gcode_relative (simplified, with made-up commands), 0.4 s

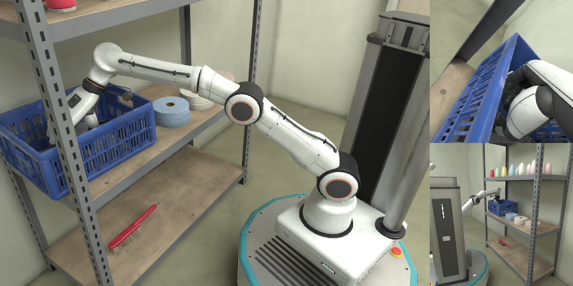R 615 -564 677, 2 -18 -98, 99 13 0, 40, tips 21 35 176, 30 97 178, 5 97 178, -18 98 172, -39 101 155. Camera 852 365 1294, -54 -63 -56, -77 64 2

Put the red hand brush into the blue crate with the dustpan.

G91 G1 X0.2 Y0.7 Z19.4 A0.0 B0.0 C0.0 S40.1
